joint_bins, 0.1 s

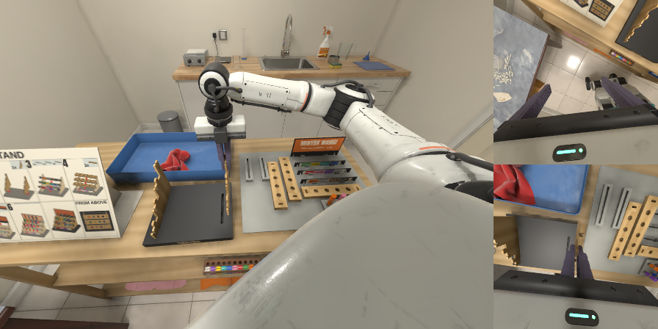R joints 82 45 -75 98 -95 100 -95, 480 -224 177, 0 -1 -100, -54 -84 1, 6. L joints 115 67 -87 110 -71 110 -133, 380 330 324, 0 0 -100, 0 -100 0, 128. Torso joints 389. Base. Head -37 45. Camera 135 -49 560, 56 -43 -71, -60 -80 0

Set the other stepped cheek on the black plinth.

124 124 126 128 124 124 132 0 128 128 128 128 128 128 128 255 128 128 128 128 128 128
